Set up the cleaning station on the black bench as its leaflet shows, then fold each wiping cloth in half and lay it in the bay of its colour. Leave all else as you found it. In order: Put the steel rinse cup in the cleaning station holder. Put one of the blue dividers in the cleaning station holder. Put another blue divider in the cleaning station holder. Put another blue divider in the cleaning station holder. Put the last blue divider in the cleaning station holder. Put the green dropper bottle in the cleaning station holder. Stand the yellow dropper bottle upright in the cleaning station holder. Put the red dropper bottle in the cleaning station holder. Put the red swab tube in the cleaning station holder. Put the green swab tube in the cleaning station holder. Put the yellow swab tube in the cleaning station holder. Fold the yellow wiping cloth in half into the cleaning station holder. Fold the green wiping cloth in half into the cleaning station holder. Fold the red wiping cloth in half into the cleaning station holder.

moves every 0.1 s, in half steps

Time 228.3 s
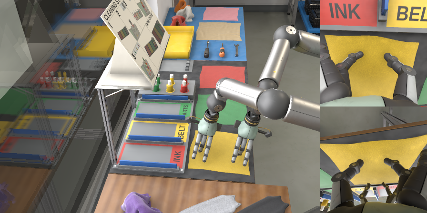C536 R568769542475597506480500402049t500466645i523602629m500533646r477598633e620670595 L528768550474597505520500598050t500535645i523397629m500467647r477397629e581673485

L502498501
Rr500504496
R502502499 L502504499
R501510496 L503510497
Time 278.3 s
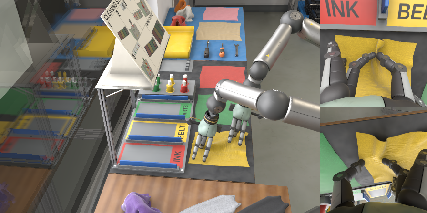C536 R567771571473596492485488402045t500466645i523601630m500529647r477602630e633666623 L528769550475597505520500598000t500516646i523413641m500498647r477422645e581675486

R505478476504496499500t500487500m500508500
R505478451509494497500t500499500
R504486426514492496500t500505500
R505496416514488496500e462490407
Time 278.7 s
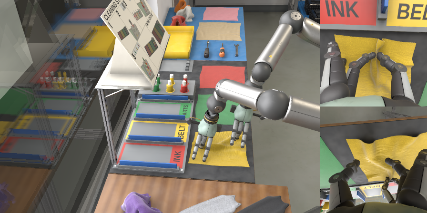C536 R568767562475597497489494401061t500458645i523601630m500536647r477602630e629663613 L528769550475597505520500598000t500516646i523413641m500498647r477422645e581675486

R503502428511490497500
R502506453
R503504478502498501500
hold
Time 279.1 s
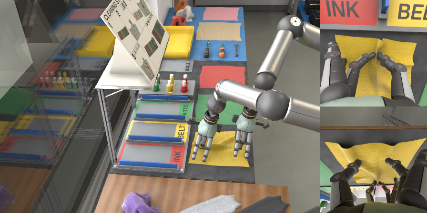C536 R568768551476597502494500400058t500461645i523601630m500536647r477602630e625662601 L528769550475597505520500598000t500516646i523413641m500498647r477423645e581675486

R502498501500500500500
hold
R502500501
R502510501
